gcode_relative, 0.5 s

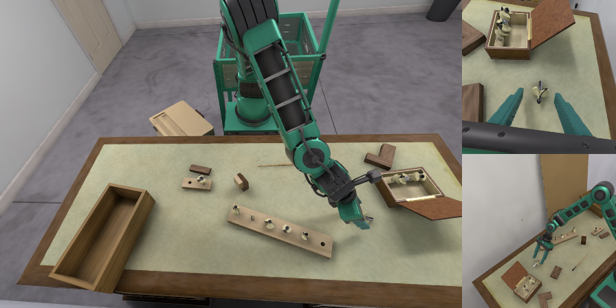R 769 268 46, 0 58 -82, 100 0 0, 69. Camera 1046 -73 726, -60 -9 -79, -5 100 -8

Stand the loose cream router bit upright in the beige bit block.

G91 G1 X1.9 Y13.1 Z-23.3 A0.2 B0.0 C0.3 S60.0
